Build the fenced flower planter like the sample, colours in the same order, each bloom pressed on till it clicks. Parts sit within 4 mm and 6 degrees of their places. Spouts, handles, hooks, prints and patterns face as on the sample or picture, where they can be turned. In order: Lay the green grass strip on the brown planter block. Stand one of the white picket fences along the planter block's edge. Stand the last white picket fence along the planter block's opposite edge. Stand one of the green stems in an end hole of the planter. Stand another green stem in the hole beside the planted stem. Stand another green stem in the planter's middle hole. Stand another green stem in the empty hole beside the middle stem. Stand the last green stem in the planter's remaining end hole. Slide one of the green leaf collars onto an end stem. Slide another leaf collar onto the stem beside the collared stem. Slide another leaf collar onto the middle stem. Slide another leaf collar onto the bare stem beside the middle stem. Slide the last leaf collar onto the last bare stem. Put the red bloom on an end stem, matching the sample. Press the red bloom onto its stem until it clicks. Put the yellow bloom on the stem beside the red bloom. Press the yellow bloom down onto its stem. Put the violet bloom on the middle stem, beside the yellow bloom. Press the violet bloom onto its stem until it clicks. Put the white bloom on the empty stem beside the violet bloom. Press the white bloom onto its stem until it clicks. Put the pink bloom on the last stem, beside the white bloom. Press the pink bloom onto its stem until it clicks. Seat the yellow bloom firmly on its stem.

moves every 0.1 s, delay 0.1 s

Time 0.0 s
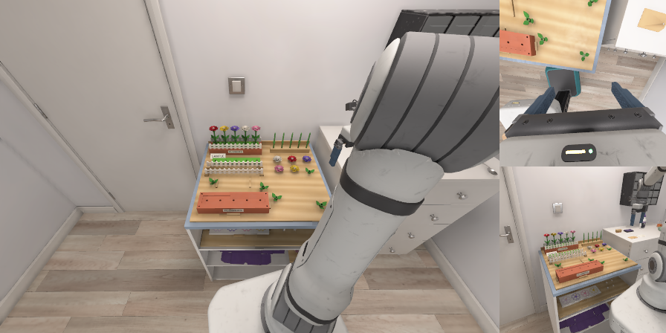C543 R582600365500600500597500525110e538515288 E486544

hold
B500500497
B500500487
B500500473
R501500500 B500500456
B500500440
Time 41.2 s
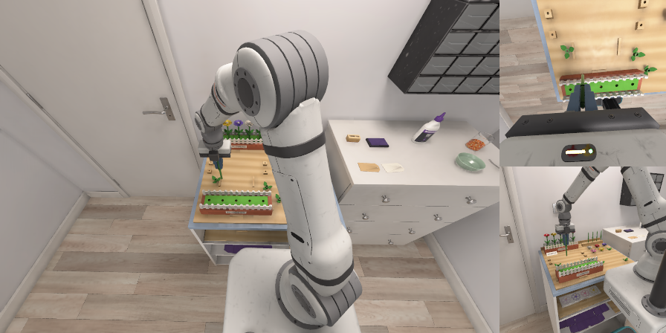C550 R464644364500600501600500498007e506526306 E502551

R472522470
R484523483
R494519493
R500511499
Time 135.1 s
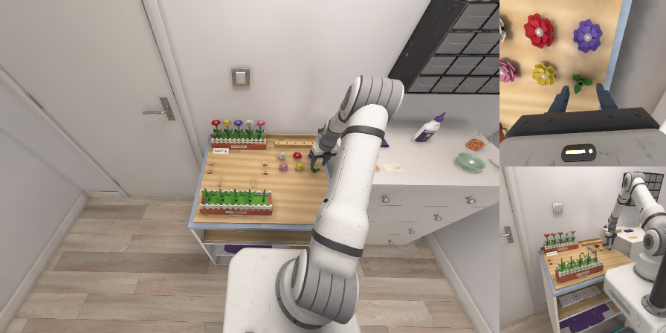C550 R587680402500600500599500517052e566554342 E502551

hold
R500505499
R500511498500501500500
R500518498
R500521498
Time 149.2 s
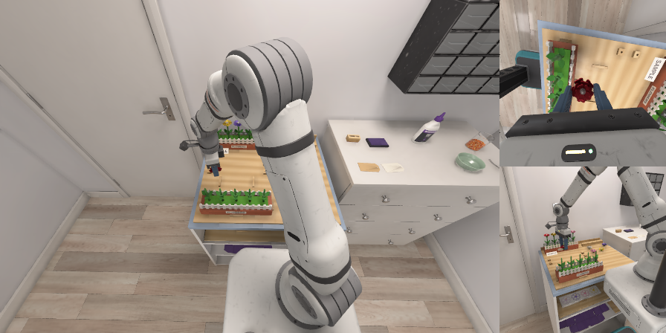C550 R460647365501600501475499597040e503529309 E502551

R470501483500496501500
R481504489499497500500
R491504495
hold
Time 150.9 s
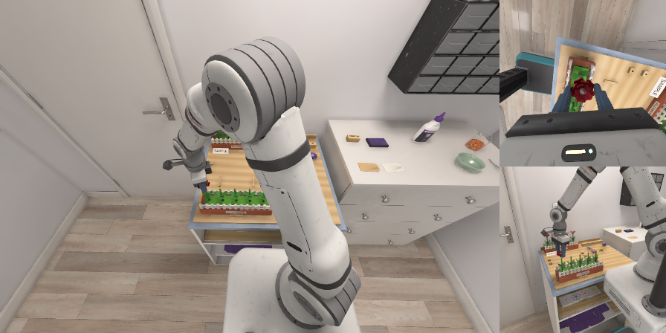C550 R454652350498600504471495595044e500526303 E502551

R502508499500500500497
R502505499
R501502500500500501497
hold
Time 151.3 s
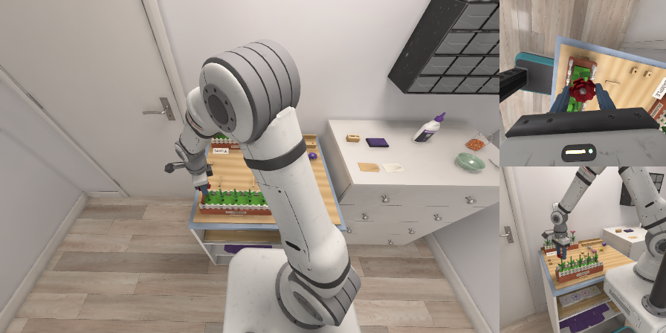C550 R455654350498600504471495595049e500527303 E502551

hold
R500501500500499500507
hold
R500501500500500500507
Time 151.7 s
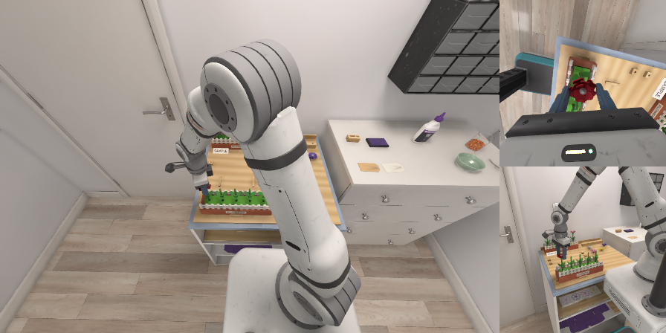C550 R455654350498600504470495595050e500527303 E502551

hold
R500501500500500500510
R500501500500500500508
hold
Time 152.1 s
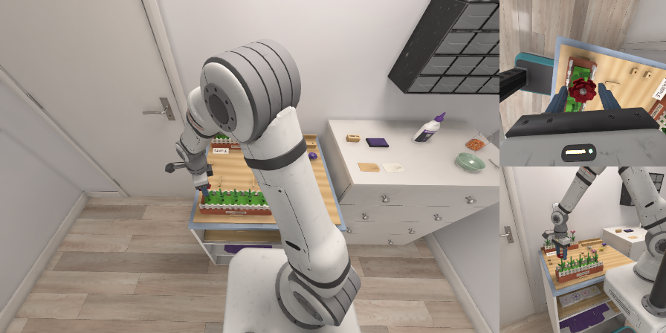C550 R455654350498600504470495595060e500527303 E502551

hold
hold
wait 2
R500494500
R500488500
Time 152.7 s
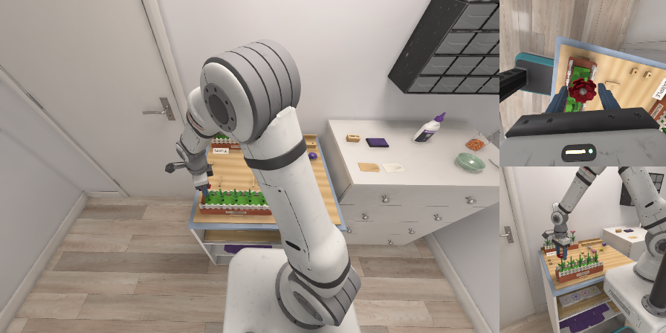C550 R455654350498600504470495595058e500527303 E502551

R500486500
R500487501
R500492501
hold
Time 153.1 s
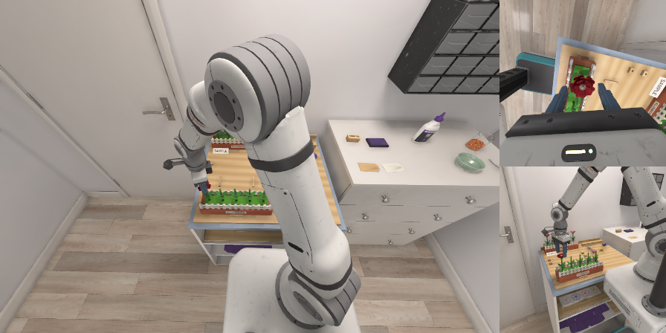C550 R455648350498600504470495595058e503525301 E502551

hold
R500500500500500500460
R500500500500500500460
R500500500500500500460
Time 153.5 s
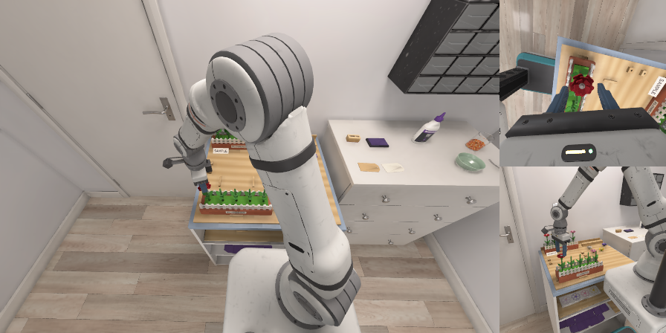C550 R455648350498600504470495595047e503525301 E502551

R500500500500500500465
hold
hold
hold
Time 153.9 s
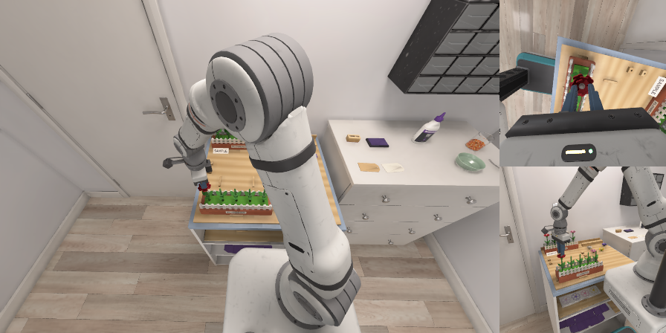C550 R455648350498600504470495595012e502525301 E502551

hold
R500501500
R500505500
R500510500
R500513500
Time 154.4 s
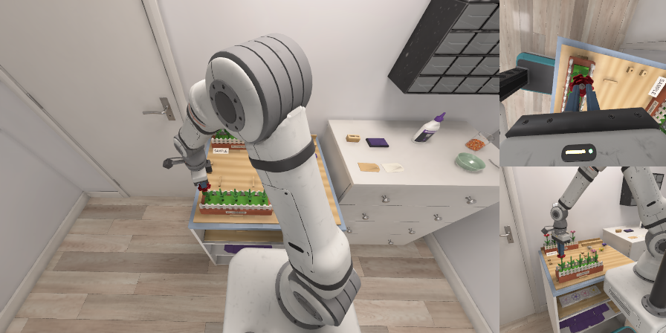C550 R455650351498600504470495595012e502526302 E502551

R500515499
R501515499500500499500
hold
hold
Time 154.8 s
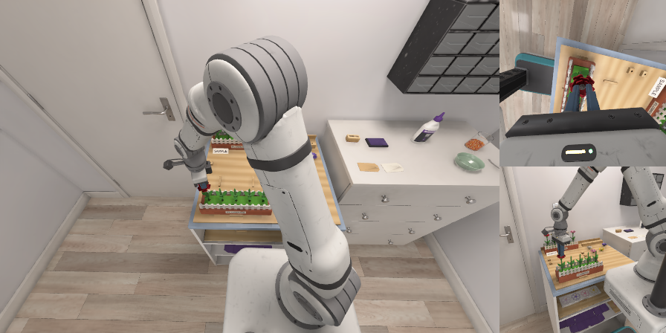C550 R454650351497600505470494595012e501526303 E502551

R501508500
R501500500
R500487500
R503475501500501500540
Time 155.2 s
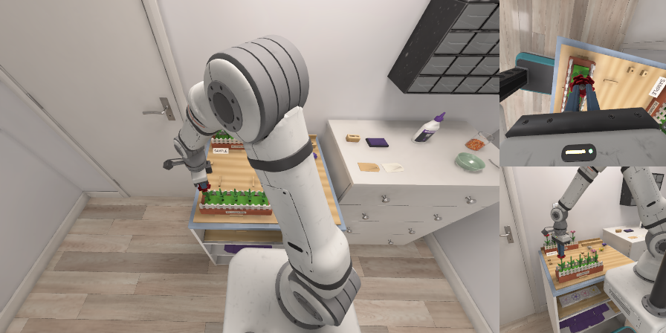C550 R455649350498600504470495595012e503525301 E502551

R517473508500503500540
R534482516500505500540
R545495523499507500537
R549505524499507500500
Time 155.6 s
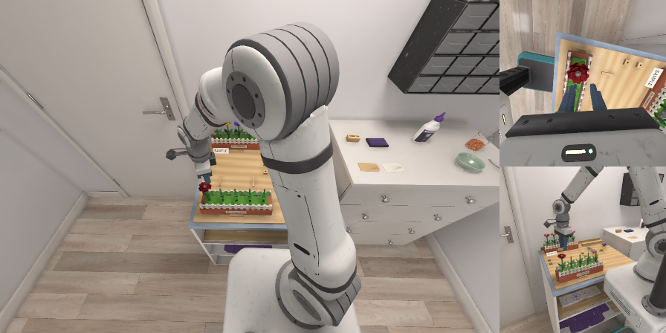C550 R464640355498600504475495597037e511521299 E502551

R550511524500507500500
R549512524500508499500
R550513523499508499500
R549514524500507499500
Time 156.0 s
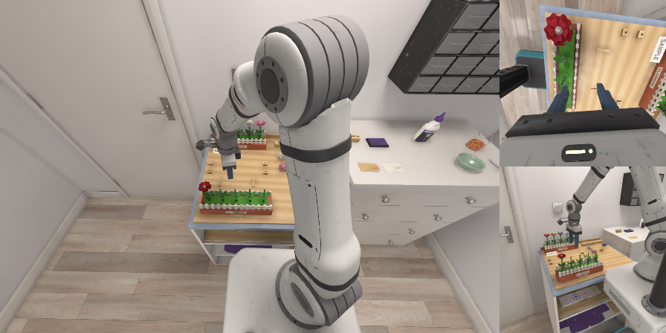C550 R485645365499600503486497599060e518522306 E502551

R549515524500507500500
R549516523500508500500
R549516524500508499500
R548517524500507499500
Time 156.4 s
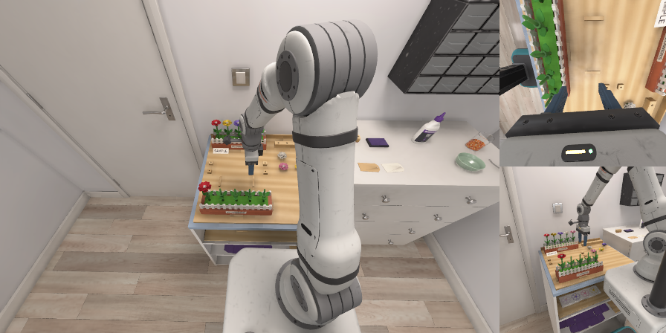C550 R506651375499600503497497600060e525525315 E502551

R548517524499507499500
R548517523499508500500
R548518523500508500500
R548519523500508499500
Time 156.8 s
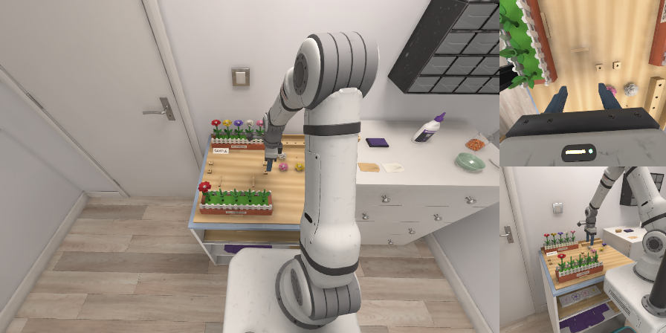C550 R526658385499600501508499600060e534531325 E502551

R548519523500507499500
R547520523500507499500
R547521523500508499500
R546522522500508500500
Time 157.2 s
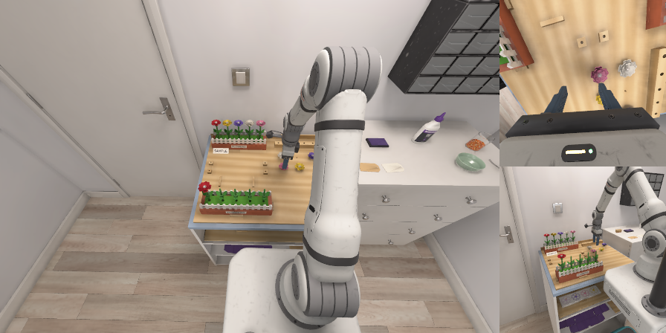C550 R548668397500600501521499598060e544540335 E502551

R543522521500507500500
R538522518500506499500
R527519513500505499500
R515514508
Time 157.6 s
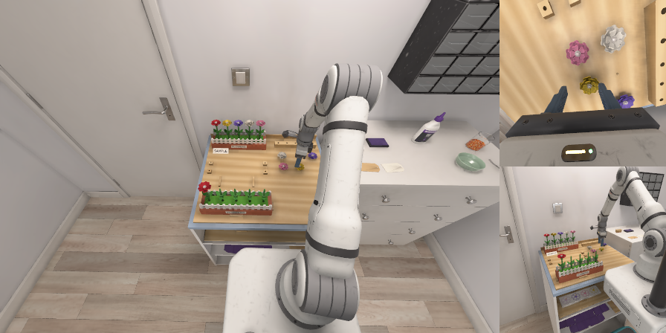C550 R563676404500600500529500596060e553550343 E502551

R507507503500502500500
hold
hold
hold
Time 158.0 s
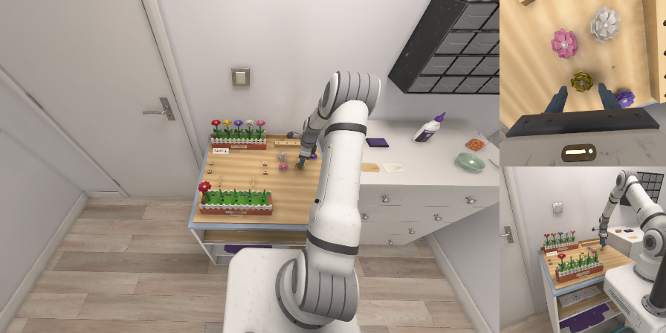C550 R566679405500600500531500595060e554552344 E502551

hold
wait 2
R500505500
R500510499
R500517499500501500500
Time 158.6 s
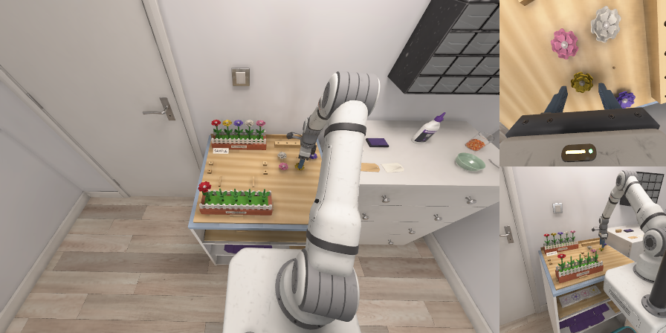C550 R566682405500600500531500595060e554553345 E502551

R500520499
R500518499
R500512500501500500497
R500507500
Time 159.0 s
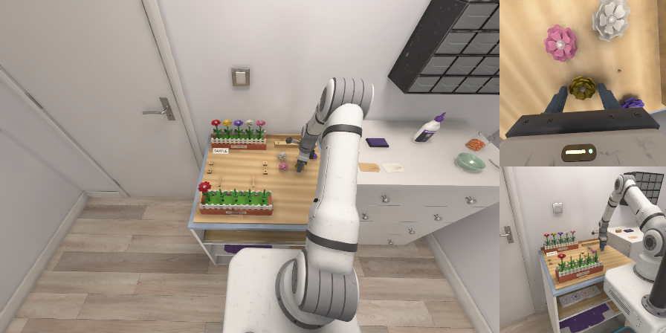C550 R566688405500600500532500595060e555557348 E502551

R500503500
R500501500500500500497
hold
R500499499500500500497
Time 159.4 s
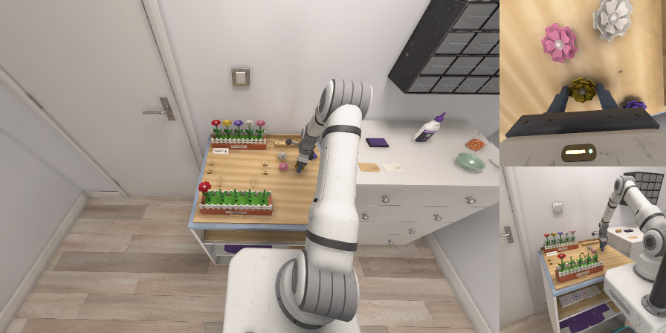C550 R566689405500600501532499595054e555558348 E502551

hold
R500500500500500500497
hold
R500500500
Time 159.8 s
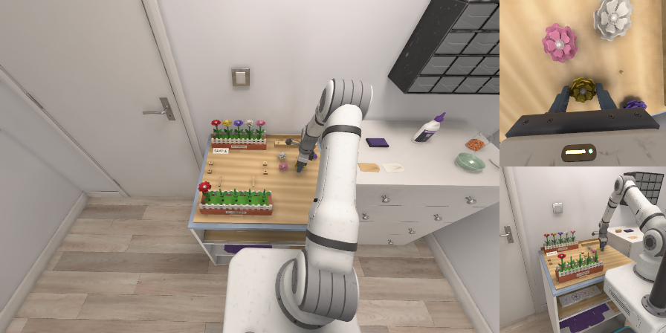C550 R566689405500600501532499595049e555558348 E502551

R500500500500500500497
hold
R500499500
R500492500500500500497
R498483499
R490472495500498500500
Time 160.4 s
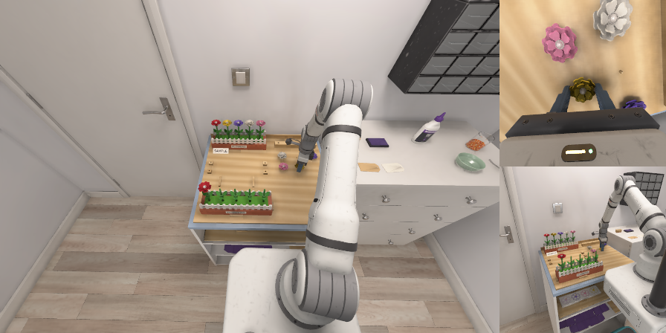C550 R566687405500600501532499595046e554556346 E502551

R479467490500495500497
R467468485500493500500
R458474481499492500500
R453478479499492500497
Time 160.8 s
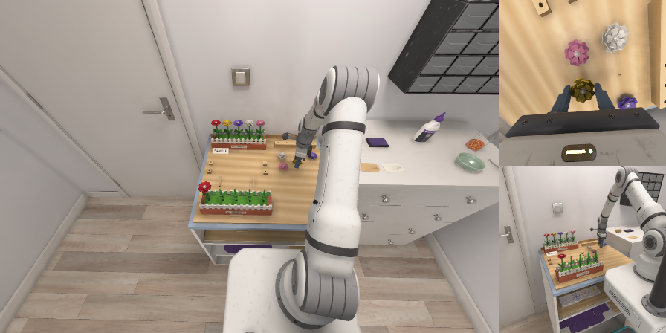C550 R556674400500600501525499597045e547544339 E502551

R452480479500491500500
R452482478500491500500
R452483477500491500500
R451484478500492500497
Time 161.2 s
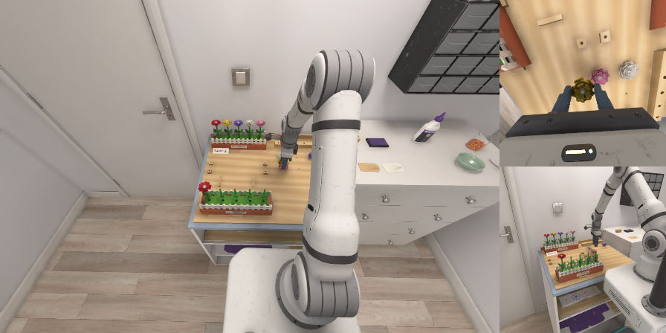C550 R535666391501600501512499599043e535535330 E502551

R451484478499492501500
R451485478499491501500
R451485478500491500500
R450485477500491500500
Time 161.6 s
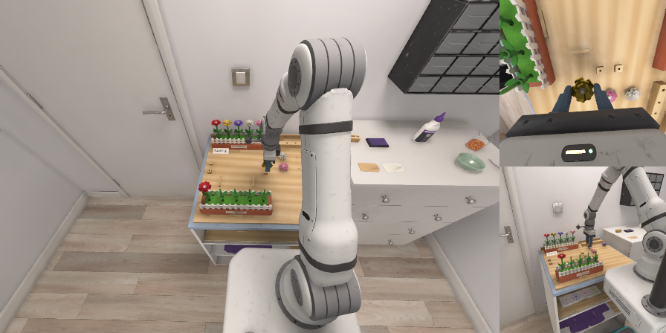C550 R512659380501600501498499600042e525530322 E502551

R450486477500491501497
R451487478499491501500
R451487478499492500500
R450488478500492500500
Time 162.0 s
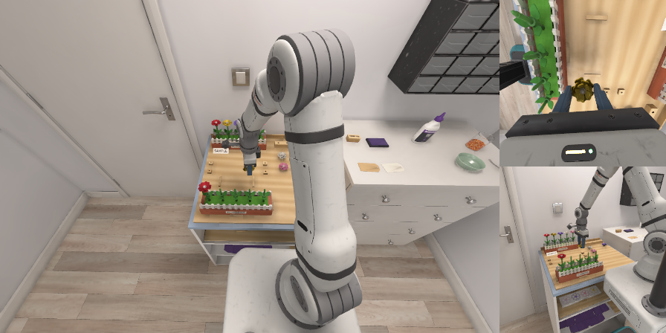C550 R494654372500600500487500599041e516526313 E502551

R450488478500491501500
R453489479500491501500
R458492481500493500500
R468496485500495500500
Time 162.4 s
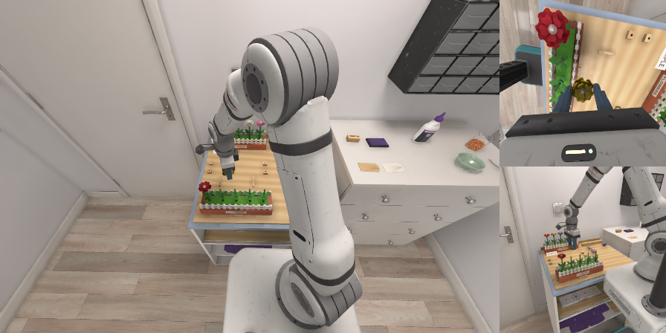C550 R471649362501600501474499596040e509525307 E502551

R479498490499496501500
R490499496
R497500499
R500501500500500500500
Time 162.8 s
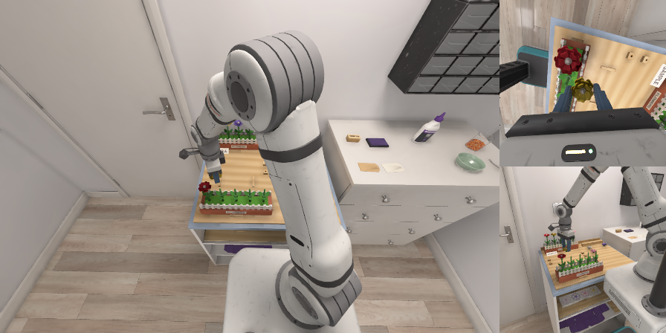C550 R466648359500600500470500595040e506526306 E502551

R500500500
hold
hold
hold
R504501492502499501500
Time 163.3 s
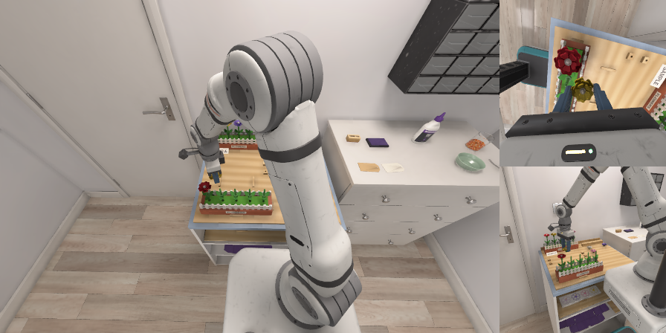C550 R466648359500600500470500595040e506526306 E502551

R507502484503499502500
R509503479504498502500
R509504480505498502500
R506507486
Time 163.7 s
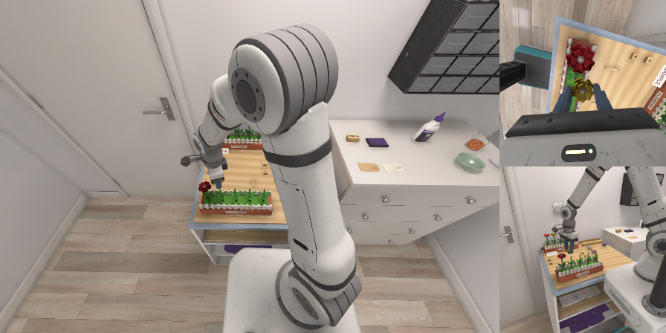C550 R469650352497600506468493594041e509522300 E502551

R503508493
R500510499
R500509500
R500506500500500500497
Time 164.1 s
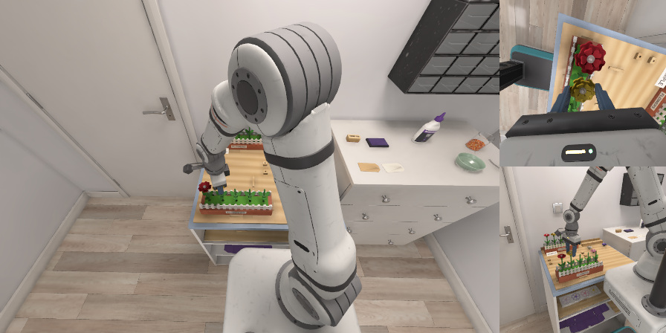C550 R470654350497600507468492594047e508523301 E502551

hold
hold
R500501500500500500497
R500501500500500500507
R500501500500500500507
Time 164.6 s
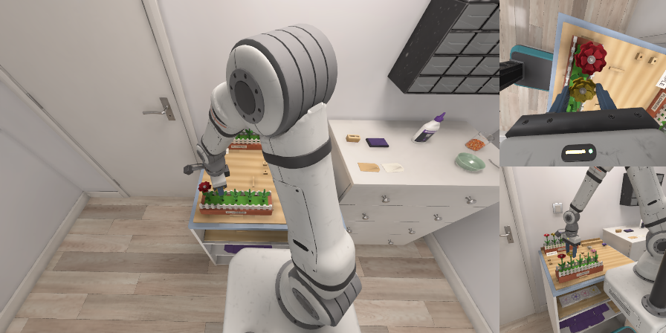C550 R469654350497600507468492594050e508523302 E502551

hold
R500501500500500500507
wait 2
R500501500500500500510
R500501500500500500508
hold
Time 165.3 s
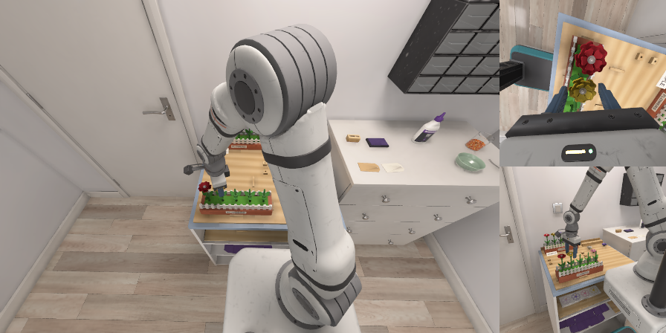C550 R470654350497600507468492594058e508523302 E502551

hold
hold
hold
R500494500
R500488501
